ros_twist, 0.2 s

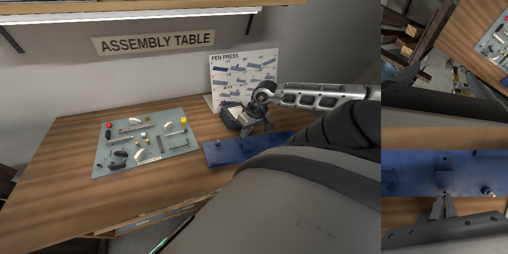R 233 -453 912, -1 1 -100, 25 97 0, 8. L 436 363 1251, 0 0 -100, 0 -100 0, 110. Base. Head -38 48. Camera 102 -49 1348, 53 -41 -74, -62 -79 0

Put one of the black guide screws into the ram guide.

right_twist: {linear: {x: -0.002, y: -0.001, z: -0.006}, angular: {x: -0.03, y: -0.03, z: 0.35}}
right_gripper: {position: 0.000}
left_twist: {linear: {x: 0.000, y: 0.000, z: 0.000}, angular: {x: 0.00, y: 0.00, z: 0.00}}
left_gripper: {position: 0.110}
cmd_vel: {linear: {x: 0.000, y: 0.000}, angular: {z: 0.00}}
head: {pan: 0.00, tilt: 0.00}
